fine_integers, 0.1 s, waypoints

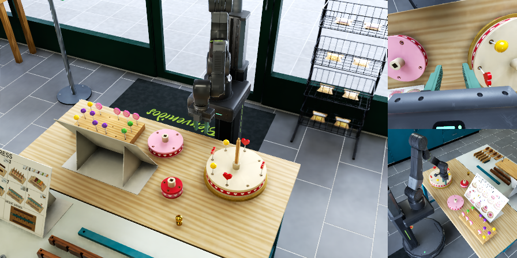R 407 67 171, 1 1 -100, 5 100 1, 40. Base. Camera 1646 633 1346, -68 -33 -65, -43 90 -1
40743,6668,17087,759,31289,148,3970,0,0,0

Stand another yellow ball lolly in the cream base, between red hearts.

42744,-5901,16627,212,31313,-6,3970,23,-79,-1
